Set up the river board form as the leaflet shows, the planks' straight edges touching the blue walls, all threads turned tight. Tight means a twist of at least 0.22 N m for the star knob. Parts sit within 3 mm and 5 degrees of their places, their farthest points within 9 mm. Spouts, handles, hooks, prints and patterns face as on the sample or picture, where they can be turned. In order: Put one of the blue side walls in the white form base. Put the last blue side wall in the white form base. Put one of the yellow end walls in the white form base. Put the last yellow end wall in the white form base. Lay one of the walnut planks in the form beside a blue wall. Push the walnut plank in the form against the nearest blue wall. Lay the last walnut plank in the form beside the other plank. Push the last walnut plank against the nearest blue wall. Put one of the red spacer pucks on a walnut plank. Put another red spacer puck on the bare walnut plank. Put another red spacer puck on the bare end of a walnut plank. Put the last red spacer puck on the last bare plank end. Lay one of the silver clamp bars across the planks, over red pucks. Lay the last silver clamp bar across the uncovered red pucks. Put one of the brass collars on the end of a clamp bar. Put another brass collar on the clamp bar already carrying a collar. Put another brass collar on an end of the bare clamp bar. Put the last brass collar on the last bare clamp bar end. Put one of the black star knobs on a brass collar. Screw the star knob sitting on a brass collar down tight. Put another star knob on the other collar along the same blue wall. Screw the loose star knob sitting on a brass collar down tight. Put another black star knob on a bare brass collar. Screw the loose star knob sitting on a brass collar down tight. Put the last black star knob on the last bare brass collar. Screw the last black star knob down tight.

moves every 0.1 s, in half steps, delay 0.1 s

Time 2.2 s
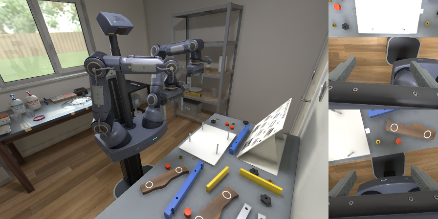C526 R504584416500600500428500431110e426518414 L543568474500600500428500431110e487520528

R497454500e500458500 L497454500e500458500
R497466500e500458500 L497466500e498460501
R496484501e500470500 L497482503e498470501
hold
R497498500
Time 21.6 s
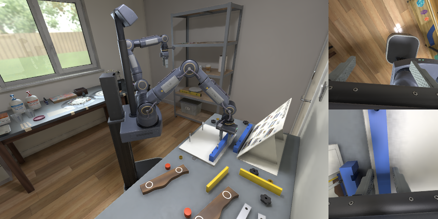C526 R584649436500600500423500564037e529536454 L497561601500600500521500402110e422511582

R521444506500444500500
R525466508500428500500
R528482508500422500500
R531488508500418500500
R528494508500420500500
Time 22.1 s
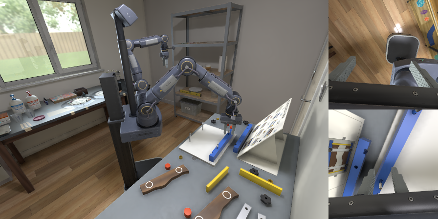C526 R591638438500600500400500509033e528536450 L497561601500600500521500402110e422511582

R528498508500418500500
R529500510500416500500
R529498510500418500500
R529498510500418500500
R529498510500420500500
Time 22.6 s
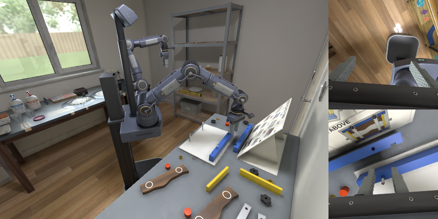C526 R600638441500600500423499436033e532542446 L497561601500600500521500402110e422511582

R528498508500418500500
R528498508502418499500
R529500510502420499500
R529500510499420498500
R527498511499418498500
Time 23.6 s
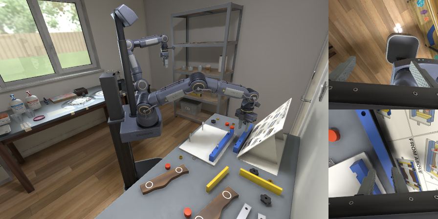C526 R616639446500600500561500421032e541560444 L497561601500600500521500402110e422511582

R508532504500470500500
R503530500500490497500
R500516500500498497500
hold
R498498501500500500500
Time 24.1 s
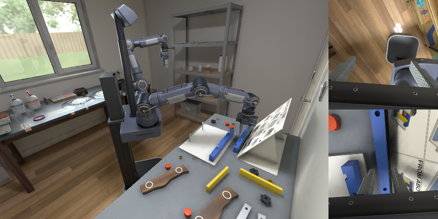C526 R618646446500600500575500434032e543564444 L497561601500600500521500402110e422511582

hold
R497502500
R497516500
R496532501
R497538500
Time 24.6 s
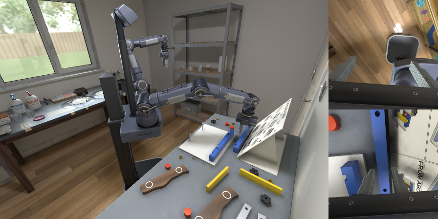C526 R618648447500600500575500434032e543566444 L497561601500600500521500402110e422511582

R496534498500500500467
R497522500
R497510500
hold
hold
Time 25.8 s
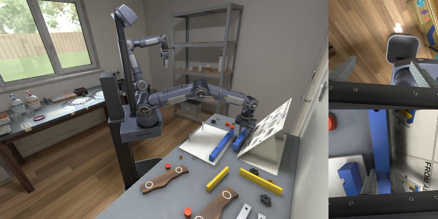C526 R616645447500600500570500429025e541559444 L497561601500600500521500402110e422511581

R455396515502552499500
R441420521502566499500
R436448520500576500500
R434470521501580502500
R433480520501582502500
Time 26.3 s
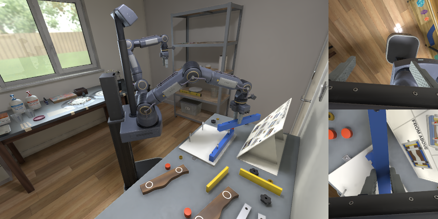C526 R602625452500600500519500402025e528536446 L497561601500600500521500402110e422511582

R435488519500578500500
R436494520500580500500
R437496519500580500500
R439496517500582500500
R440496516500580500500
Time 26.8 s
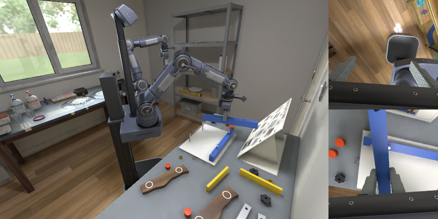C526 R585623457500600500445500416025e516524450 L497561601500600500521500402110e422511582

R439498517500580500500e462472508
R439498517500580500500e462474508
R439498515500580500500
R438498516500582500500
R440500516500580500500
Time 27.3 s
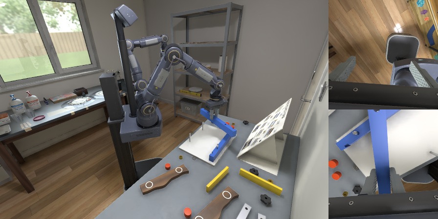C526 R569623461500600500402500479025e505517454 L497561601500600500521500402110e422511582

R440500516500580500500
R440502516500580500500
R445510515500574500500
R451520513500568500500
R464522510500548500500
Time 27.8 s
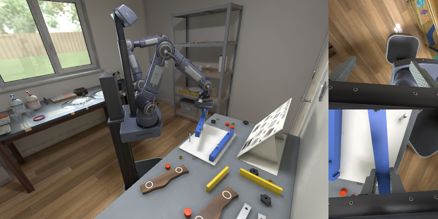C526 R553626466500600500414500551025e497512458 L497561601500600500521500402110e422511582

R478518505500528500500
R490516501
R497512500498502501500
R497506500
hold
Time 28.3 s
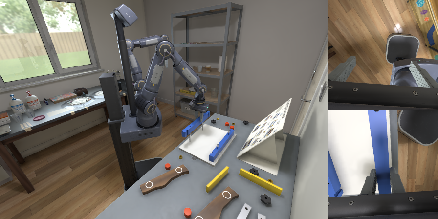C526 R550631467500600500425500566024e499513461 L497561601500600500521500402110e422511582

R497498500500500500500
R499498498
hold
R499500498
R499504498
R499506498
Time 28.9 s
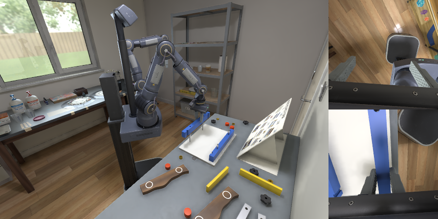C526 R549632467500600500425500566024e499513461 L497561601500600500521500402110e422511582

R499506498
R499508498
R497510500
R497506500
hold
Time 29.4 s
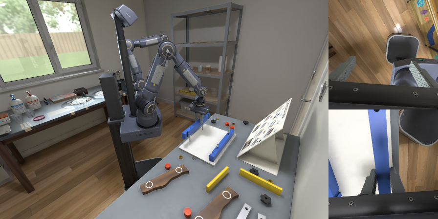C526 R549634467500600500425500566025e501514462 L497561601500600500521500402110e422511582

hold
R497518500
R497538500
R499544498
R499542498
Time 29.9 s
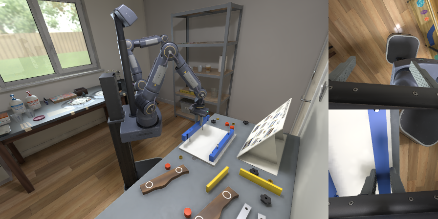C526 R549640467500600500425500566025e507517464 L497561601500600500521500402110e422511582

R499544498
R497540500
R497528500
R499516498500500500513
hold
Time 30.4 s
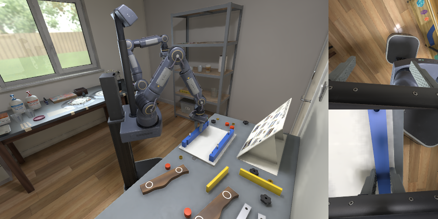C526 R549651467500600500425500566025e514523466 L497561601500600500521500402110e422511582

hold
hold
hold
hold
R497484500
R499466498
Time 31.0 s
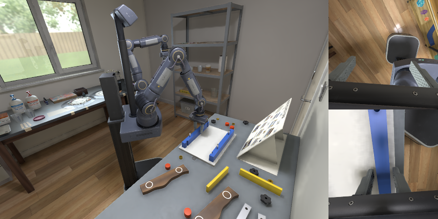C526 R549651467499600500425500566038e514522466 L497561601500600500521500402110e422511582

R502444490502496499500
R509430477500490500482
R520438452500480500500
R532456429500468500500
R541476408500458500500
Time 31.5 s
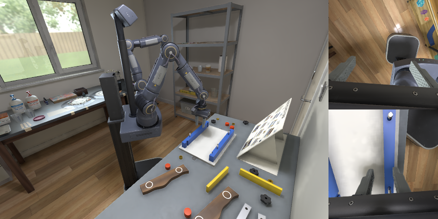C526 R553636459500600500418500557025e504516456 L497561601500600500521500402110e422511582

R544488397500454500500
R546492393500452500500
R548494392499450498500
R548496392499450498500
R548498392500450500500
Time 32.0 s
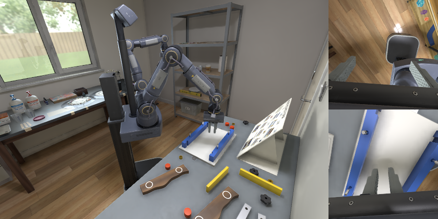C526 R568633428500600500401500511020e511522442 L497561601500600500521500402110e422511582

R549500393500450500500
R550498392499448498500
R549498396499448498500
R549500396500450500500
R550502392500450500500
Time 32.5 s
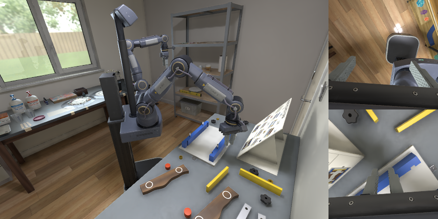C526 R580633402499600500405500468020e520536429 L497561601500600500521500402110e422511582

R552504394499450498500
R549512406499454498500
R544524416499458498500
R530544443499470498500
R517558467499484498500
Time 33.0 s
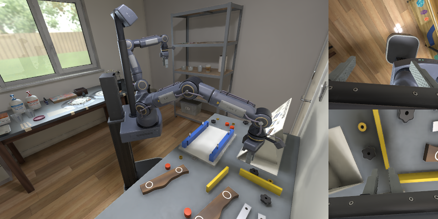C526 R593638376499600501427500432020e530562416 L497561601500600500521500402110e422511582

R508550485499492498500
R505534496
R500514500
hold
hold
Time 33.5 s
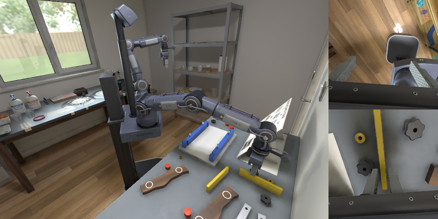C526 R595649373499600500431500428020e532570414 L497561601500600500521500402110e422511582

hold
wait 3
R500496503
hold
hold
hold
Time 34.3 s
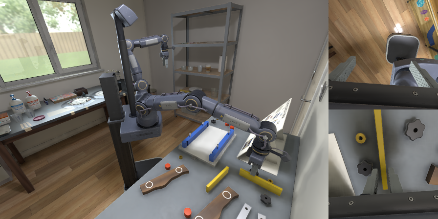C526 R595648373499600500430500428020e532570414 L497561601500600500521500402110e422511582

R496514501
R496530501
R497534503
R498530501500500497480
R497520503
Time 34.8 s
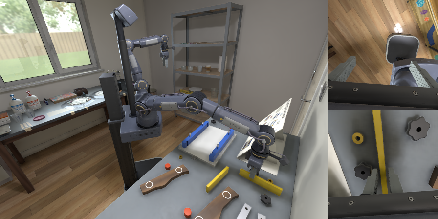C526 R595654373500600500430500428020e532573414 L497561601500600500521500402110e422511582

R498508501
R498502501
hold
hold
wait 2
R497486503
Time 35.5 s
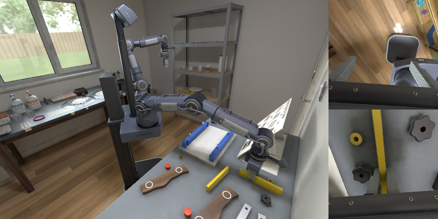C526 R595656373500600500430500428011e532573414 L497561601500600500521500402110e422511582

R497466505
R493430511
R486402520
R478394539500502500500
R469400563
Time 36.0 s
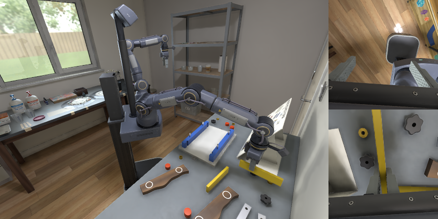C526 R592635380501600500430501429011e528556417 L497561601500600500521500402110e422511582

R460424583498504501500
R454446601
R456468613501502502500
R460484617501502502500
R466494618
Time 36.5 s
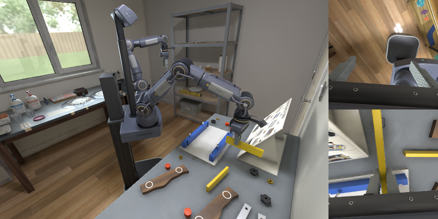C526 R582625406500600500428500430011e516531430 L497561601500600500521500402110e422511582

R473496620
R479498625e480470532
R483498626502498499500
R491498623502496499500
R495500624501496502500
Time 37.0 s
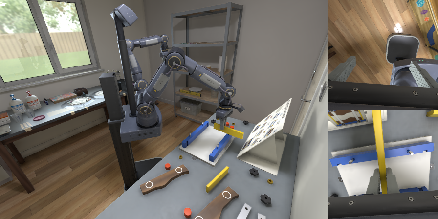C526 R577625440501600500429500429011e511523440 L497561601500600500521500402110e422511582

R501502622501496502500
R507502623500494500500
R510508614500494500500
R512518605502494499500
R512542573502496499500
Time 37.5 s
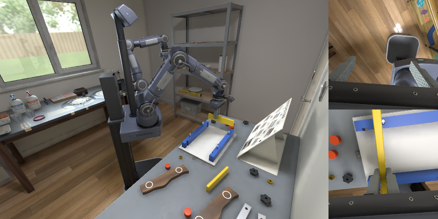C526 R579627472500600500433500426011e517524454 L497561601500600500521500402110e422511582

R508558540
R503554519
R498538504
R499526498
R499518498
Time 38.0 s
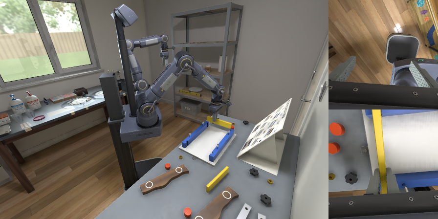C526 R580640478500600500433500426011e523530459 L497561601500600500521500402110e422511582

hold
hold
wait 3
R497500497
hold
hold
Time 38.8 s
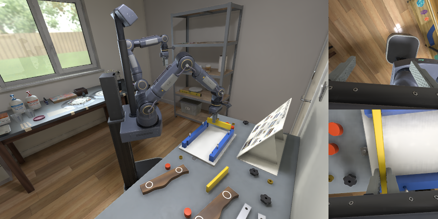C526 R580641477500600500433500426011e524531459 L497561601500600500521500402110e422511582

R499498498
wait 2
R497502500500498500500
R497504500
R496506498
R496508498
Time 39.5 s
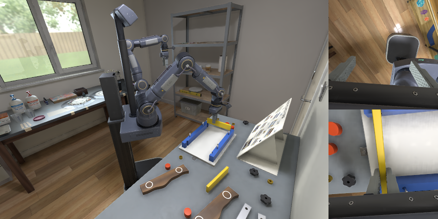C526 R580642477500600500434500425011e524531459 L497561601500600500521500402110e422511582

R499510498
R499512498
R499508498
hold
hold
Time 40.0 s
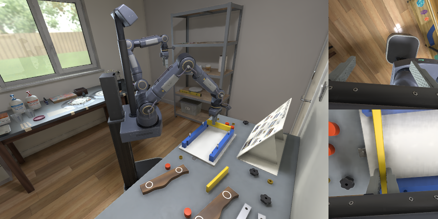C526 R580645477500600500434500425011e526532459 L497561601500600500521500402110e422511582

R497512500
R497526500
R499534498
R499530498
R497522500
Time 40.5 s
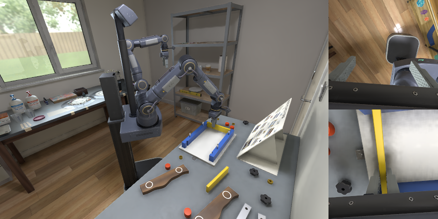C526 R580651477500600500434500425011e529536460 L497561601500600500521500402110e422511582

R497512500499500498514
R499504498
hold
hold
hold
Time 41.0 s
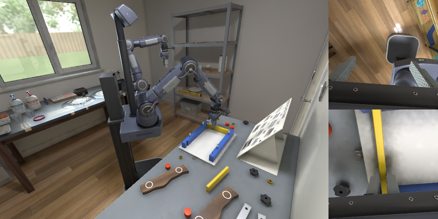C526 R580653477500600500434500425025e529537460 L497561601500600500521500402110e422511582

hold
hold
hold
hold
R499482498
R497464497500498500500
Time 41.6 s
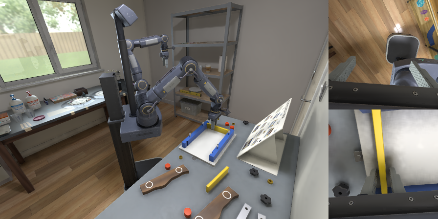C526 R580653477500600500434500425025e529536460 L497561601500600500521500402110e422511582

R494440487500494500500
R491422474500490500505
R482430445500480500500
R476448416500470500500
R469472395501462502500
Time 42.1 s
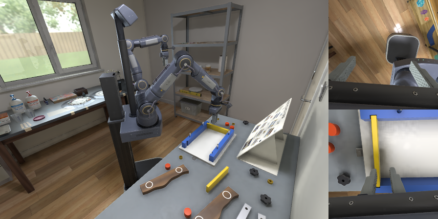C526 R577637468501600500443500418025e518526451 L497561601500600500521500402110e422511582

R466484382501458502500
R466492379500456500500
R465496378499454498500
R465498381500454500500
R466498382498456501500
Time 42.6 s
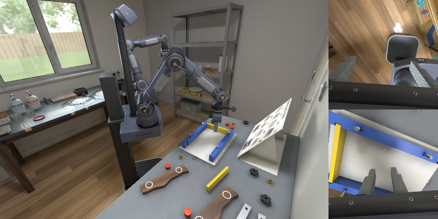C526 R568633436501600501480501402030e508523433 L497561601500600500521500402110e422511582

R464498379498454501500
R465498381500454500500
R464500379500454500500
R464500379499454498500
R466500382499454498500
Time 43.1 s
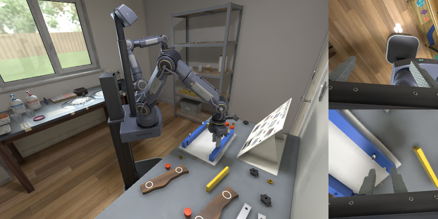C526 R559634403500600501523501403030e501525421 L497561601500600500521500402110e422511582

R466502382498454501500
R467512392498458501500
R470522402499462498500
R477544426499470498500
R487560456500482500500
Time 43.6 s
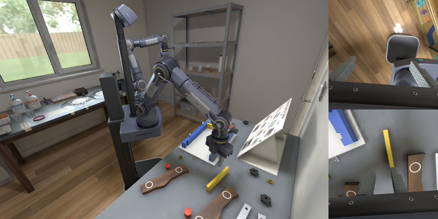C526 R551638373500600500558500419030e500533409 L497561601500600500521500402110e422511582

R493554480
R496536495
R497518503
hold
R498498501500498500500
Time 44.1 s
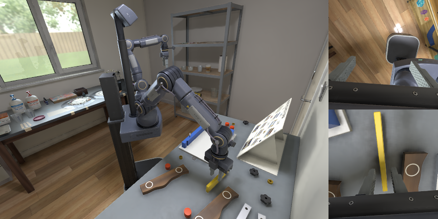C526 R550648369500600501562500422030e503539406 L497561601500600500521500402110e422511582

hold
hold
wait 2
R497498503
R498498504
hold
